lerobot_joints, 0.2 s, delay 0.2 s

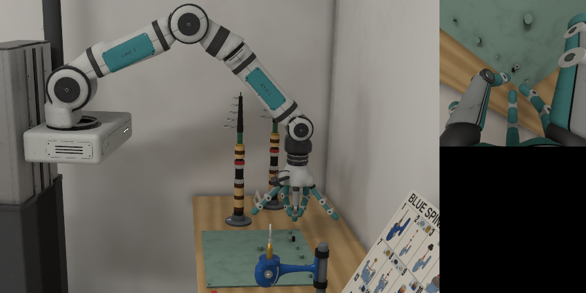R joints -7 55 83 0 42 -81, 668 80 85, -1 0 -100, 2 100 0, 24, tips 0 -20 147, 112 -36 130, 12 16 147, -12 16 146, -111 -36 131. Torso joints 744. Camera 629 -1504 681, -11 96 -25, 99 11 1
{"j1.pos": -7.5, "j2.pos": 55.4, "j3.pos": 82.7, "j4.pos": -0.1, "j5.pos": 42.1, "j6.pos": -81.5, "grip.pos": 15, "thumb_x.pos": 0.0, "thumb_y.pos": -20.2, "thumb_z.pos": 146.6, "index_x.pos": 112.1, "index_y.pos": -36.4, "index_z.pos": 129.7, "middle_x.pos": 11.7, "middle_y.pos": 16.3, "middle_z.pos": 146.6, "ring_x.pos": -12.0, "ring_y.pos": 16.1, "ring_z.pos": 146.3, "little_x.pos": -111.0, "little_y.pos": -35.9, "little_z.pos": 130.9, "t1.pos": 743.9}

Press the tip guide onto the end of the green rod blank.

{"j1.pos": -7.5, "j2.pos": 57.8, "j3.pos": 82.0, "j4.pos": -0.3, "j5.pos": 40.0, "j6.pos": -81.3, "grip.pos": 16, "thumb_x.pos": 0.0, "thumb_y.pos": -19.5, "thumb_z.pos": 146.2, "index_x.pos": 111.8, "index_y.pos": -36.4, "index_z.pos": 130.0, "middle_x.pos": 12.0, "middle_y.pos": 15.9, "middle_z.pos": 145.9, "ring_x.pos": -11.4, "ring_y.pos": 15.4, "ring_z.pos": 146.2, "little_x.pos": -113.0, "little_y.pos": -36.5, "little_z.pos": 128.9, "t1.pos": 744.0}
